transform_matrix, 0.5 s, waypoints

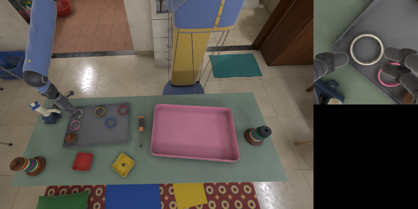R 562 -891 45, 1 1 -100, 70 72 1, 56, tips 0 -40 165, 15 38 166, -15 38 167. Base. Camera 997 -295 914, -48 -3 -88, 1 100 -4
matrix: -0.716 0.698 0.011 0.562 0.698 0.716 0.008 -0.891 -0.003 0.013 -1.000 0.045; gripper: 0.056; thumb: 0.000 -0.040 0.165; index: 0.015 0.038 0.166; middle: -0.015 0.038 0.167
base: 0.000 0.000 0.000

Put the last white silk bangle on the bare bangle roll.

matrix: -0.716 0.698 0.011 0.564 0.698 0.716 0.007 -0.888 -0.003 0.013 -1.000 0.016; middle: -0.015 0.038 0.166
